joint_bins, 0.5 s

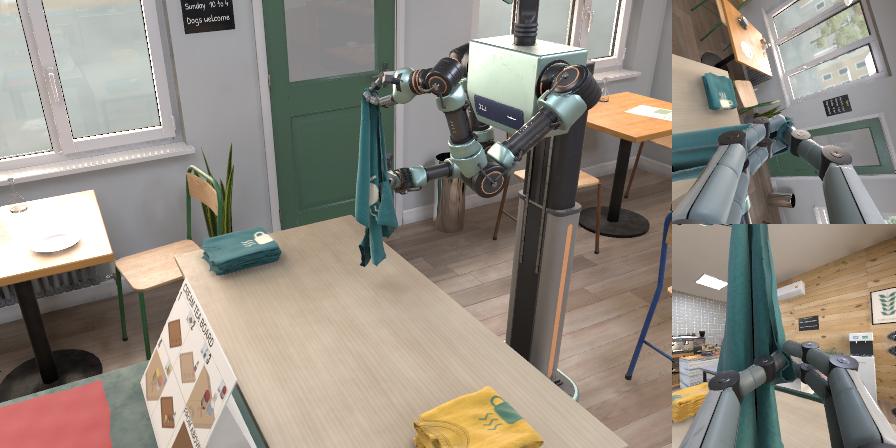R joints -16 -6 104 119 -41 -28, 512 -87 350, 78 52 34, 56 -83 0, 0, tips 0 -5 142, 12 7 144, -12 6 145. L joints 44 -8 114 56 -101 133, 545 0 634, 36 -89 -29, -30 -40 87, 0, tips 0 5 146, 12 -6 148, -12 -2 146. Torso joints 858. Base. Camera 1296 1444 1035, -36 -83 -43, -91 42 -4

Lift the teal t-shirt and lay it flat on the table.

130 143 141 111 131 152 0 128 128 128 128 128 128 128 128 128 127 139 126 142 133 104 0 128 128 128 128 128 128 128 128 128 128 128 128 128
